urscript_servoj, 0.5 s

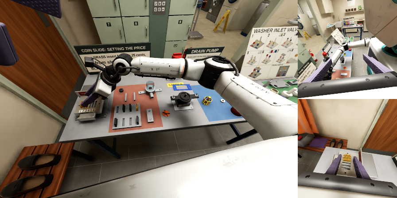R joints 78 11 -85 84 -88 42 -18, 483 200 94, 8 77 -63, 99 -10 0, 48. L joints 76 41 -13 123 -60 87 9, 295 73 427, 7 -89 -45, -100 -9 3, 128. Torso joints 369. Base. Head -13 52. Camera 144 -16 452, 61 -14 -78, -22 -98 0
servoj([1.3692, 0.1853, -1.4822, 1.4595, -1.5386, 0.7343, -0.3093]) # right
rq_move(159) # right
servoj([1.3313, 0.7146, -0.2201, 2.1414, -1.0397, 1.5266, 0.1531]) # left
rq_move(0) # left
set_torso([0.369])
set_base([0.000, 0.000, 0.0000])
set_head([-0.2207, 0.9003])

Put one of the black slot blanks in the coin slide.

servoj([1.3480, 0.4909, -1.5190, 1.8308, -1.6144, 0.6936, -0.2095]) # right
servoj([1.3258, 0.7165, -0.2178, 2.1446, -1.0399, 1.5258, 0.1512]) # left
set_torso([0.370])
set_base([0.000, 0.000, -0.0001])
